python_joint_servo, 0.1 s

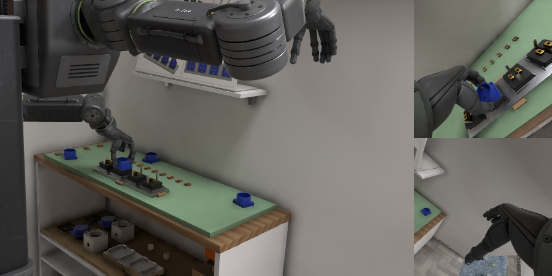R joints -61 81 87 125 85 -81 26, 399 -405 456, 0 0 -100, 100 0 0, 81, tips 13 -10 103, 18 89 104, 3 90 105, -11 90 102, -24 88 86. L joints -8 38 -28 119 4 -62 41, 397 202 70, 1 2 -100, -100 6 0, 34, tips 12 -15 104, 20 -62 105, 5 -62 105, -9 -36 47, -18 -35 43. Torso joints 919. Base. Camera -501 -945 550, 72 64 -26, 68 -73 6
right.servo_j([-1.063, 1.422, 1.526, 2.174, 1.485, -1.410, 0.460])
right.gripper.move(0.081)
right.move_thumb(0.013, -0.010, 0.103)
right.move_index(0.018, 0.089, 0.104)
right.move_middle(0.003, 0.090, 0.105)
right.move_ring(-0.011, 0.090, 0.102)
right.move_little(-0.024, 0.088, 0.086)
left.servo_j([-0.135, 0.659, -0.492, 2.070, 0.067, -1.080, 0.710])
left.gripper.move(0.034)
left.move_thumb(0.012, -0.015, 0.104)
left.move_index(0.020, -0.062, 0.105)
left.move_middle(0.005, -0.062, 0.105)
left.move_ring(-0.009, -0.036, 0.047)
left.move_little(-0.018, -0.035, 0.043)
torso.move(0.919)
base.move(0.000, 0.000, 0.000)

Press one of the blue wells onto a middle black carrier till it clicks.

right.servo_j([-1.064, 1.422, 1.524, 2.173, 1.484, -1.408, 0.460])
left.servo_j([-0.135, 0.658, -0.493, 2.061, 0.067, -1.072, 0.709])
left.gripper.move(0.019)
left.move_thumb(0.014, -0.035, 0.099)
left.move_index(0.019, -0.052, 0.103)
left.move_middle(0.005, -0.053, 0.103)
left.move_little(-0.018, -0.034, 0.043)
